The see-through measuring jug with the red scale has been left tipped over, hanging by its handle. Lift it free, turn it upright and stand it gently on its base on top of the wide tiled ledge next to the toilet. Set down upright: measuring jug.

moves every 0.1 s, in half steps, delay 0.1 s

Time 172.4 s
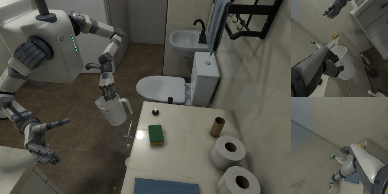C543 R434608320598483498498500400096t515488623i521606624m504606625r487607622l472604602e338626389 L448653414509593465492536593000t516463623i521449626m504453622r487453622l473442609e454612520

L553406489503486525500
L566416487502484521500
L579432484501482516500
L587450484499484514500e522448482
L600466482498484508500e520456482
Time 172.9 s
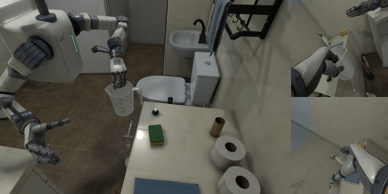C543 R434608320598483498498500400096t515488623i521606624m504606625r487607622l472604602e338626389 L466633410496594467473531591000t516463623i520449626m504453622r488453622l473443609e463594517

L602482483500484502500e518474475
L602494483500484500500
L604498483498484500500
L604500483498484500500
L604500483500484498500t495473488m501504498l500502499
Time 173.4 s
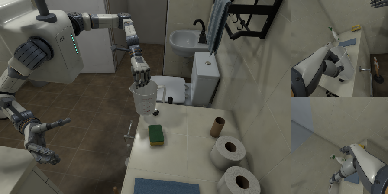C543 R434608320598483498498500400096t515488623i521606624m504606625r487607622l472604602e338626389 L493630405499594466459531586000t516463623i520449626m504453622r488453621l473443609e468591508

L604500481500484498500
L602500483498484498500
L599508484498484498500
L593518485500486498500t495473487i498522489l499500500e511510437
L566536487500490498500e504516450
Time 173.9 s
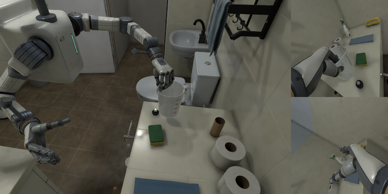C543 R434608320598483498498500400096t515488623i521606624m504606625r487607622l472604602e338626389 L520632400503594466448530580000t516463624i521449626m505454622r488453621l473443608e472593494

L538554494
L515560499500496498500
L504548501
L498534500
L500524500
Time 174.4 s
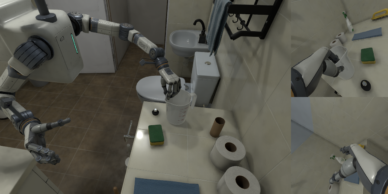C543 R434608320598483498498500400096t515488623i521606624m504606625r487607622l472604602e338626389 L526644400505594466445531578000t516464624i521449626m505454622r488453621l473443609e471599488

L500518500
L500514500
L500516502
L500522502
L498524502
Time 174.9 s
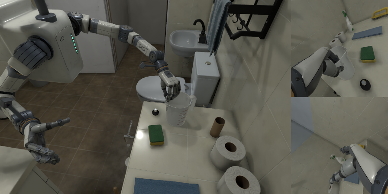C543 R433608320598483498498500400096t515488623i521606624m504606625r487607622l472604602e338626389 L526647399506594465446532578000t516463624i521449626m505454622r488453621l473443609e470601488

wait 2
L498520502t497481493i498516493m500503498r500502499l500501500
L498518502t498494498i500505498m500501499r500501500l500501500
L498514502t500501500i499499500m500499500r500499500l500499500
L496512501t499503499i499496500m500496500r500496500l500498500
L498508502t499505500i500494500m500493501r500493500l499495500
L500500502t498518500i500478498m500480502r500478500l499483500
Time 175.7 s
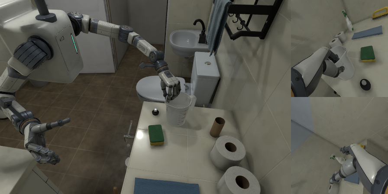C543 R434608320598483498498500400096t515488623i521606624m504606625r487607622l472604602e338626389 L526648399505594466446531578002t517466623i521446626m505451622r487451621l473441609e470601488

L500492500t499528501i499463497m500470503r500468502l500474501
L500488500t499529501i499471500m500467503r500468501l500469498
L500476500t500517500i499481500m500478501l501483499
L500460500i500494501m500487500r500488499l501494499
L500444500i500498500r500493499l500499500e509464508
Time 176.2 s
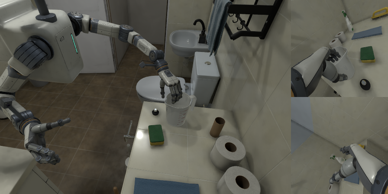C543 R434608320598483498498500400096t515488623i521606624m504606625r487607622l472604602e338626389 L526643400505594466445531578070t515497625i521410625m504414626r487414623l472408608e471599489

L498432502r500496499e510454510
L488426508
L476428517m500499500
L454446533
L433468545
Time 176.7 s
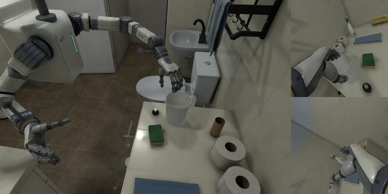C543 R434608320598483498498500400096t515488623i521606624m504606625r487607622l472604602e338626389 L522625402506594466446531578073t515497624i521409625m504410625r487409622l472408608e471588497

L430482549
L440488542500502502500
L455494531
L467496522
L483498511
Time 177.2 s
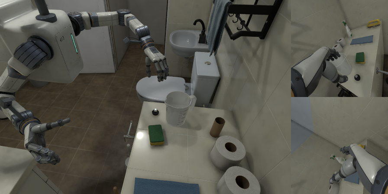C543 R434608320598483498498500400096t515488623i521606624m504606625r487607622l472604602e338626389 L506621413505594466446531578073t515498624i521409625m504409625r487409622l472408608e467585513

hold
hold
hold
hold
hold
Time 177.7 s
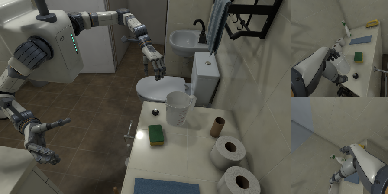C543 R434608320598483498498500400096t515488623i521606624m504606625r487607622l472604602e338626389 L505621414505594466446531578073t515498624i521409625m504409625r487409622l472408608e466585513

hold
hold
hold
hold
hold
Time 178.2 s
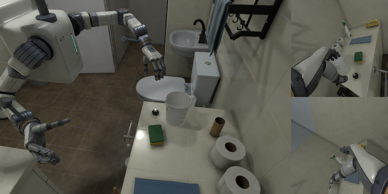C543 R434608320598483498498500400096t515488623i521606624m504606625r487607622l472604602e338626389 L505621414505594466446531578073t515498624i521409625m504409625r487409622l472408608e466585513

done
